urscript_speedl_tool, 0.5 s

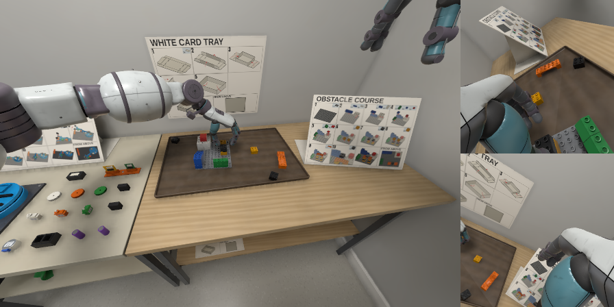R 310 37 346, 0 100 0, 3 0 100, 119, tips 21 -14 152, 30 130 154, 6 130 155. L -23 422 562, 4 100 0, -99 4 -15, 43, tips 21 -26 153, 30 -90 155, 6 -89 154. Base. Head 2 41. Camera 505, 0 66 75, 100 0 0

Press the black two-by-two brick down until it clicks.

speedl(in_tool([0.000, 0.000, 0.000, 0.00, 0.00, 0.00]), a=5) # right
rq_move(0) # right
set_thumb([0.000, 0.000, 0.000]) # right
set_index([0.000, 0.000, 0.000]) # right
set_middle([0.000, 0.000, 0.000]) # right
speedl(in_tool([-0.005, -0.036, 0.023, 0.07, -0.01, 0.00]), a=5) # left
rq_move(163) # left
set_thumb([0.000, 0.000, 0.000]) # left
set_index([0.000, 0.000, 0.000]) # left
set_middle([0.000, 0.000, 0.000]) # left
set_base([0.000, 0.000, 0.000])
set_head([0.00, 0.00])
